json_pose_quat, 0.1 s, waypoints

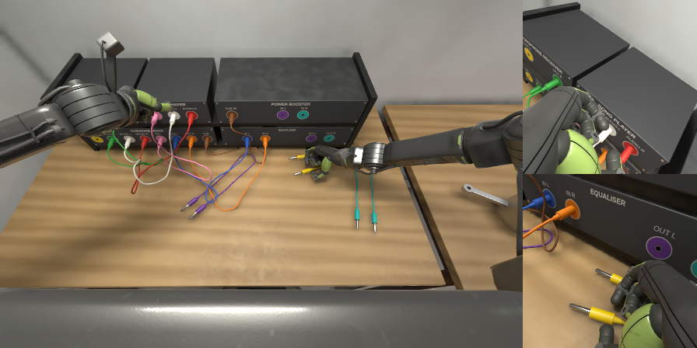R 494 -157 10, -18 49 -85, 95 32 -1, 14, tips 17 27 106, 17 68 108, 6 44 74, -10 40 66, -22 39 59. L 523 237 267, 54 -52 -66, -56 -81 17, 14, tips 17 -27 106, 17 -68 107, 6 -44 74, -10 -40 66, -21 -39 59. Base. Head 0 58. Camera 92 1 640, 52 0 -85, 0 -100 0
{"right": {"position": [0.494, -0.157, 0.010], "rotation": [0.224, -0.561, -0.782, -0.155], "gripper": 0.014, "thumb": [0.017, 0.027, 0.106], "index": [0.017, 0.068, 0.108], "middle": [0.006, 0.044, 0.074], "ring": [-0.010, 0.040, 0.066], "little": [-0.022, 0.039, 0.059]}, "left": {"position": [0.523, 0.237, 0.267], "rotation": [0.196, 0.880, -0.236, 0.362], "gripper": 0.014, "thumb": [0.017, -0.027, 0.106], "index": [0.017, -0.068, 0.107], "middle": [0.006, -0.044, 0.074], "ring": [-0.010, -0.040, 0.066], "little": [-0.021, -0.039, 0.059]}, "base": [0.000, 0.000, 0.000], "head": [0.002, 1.017]}

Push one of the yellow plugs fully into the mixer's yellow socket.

{"right": {"position": [0.492, -0.153, -0.002], "rotation": [0.225, -0.559, -0.783, -0.155], "gripper": 0.015, "thumb": [0.017, 0.026, 0.106], "little": [-0.022, 0.040, 0.058]}, "left": {"position": [0.523, 0.237, 0.266], "gripper": 0.015, "thumb": [0.015, -0.026, 0.106], "index": [0.017, -0.068, 0.108]}, "head": [0.009, 1.007]}
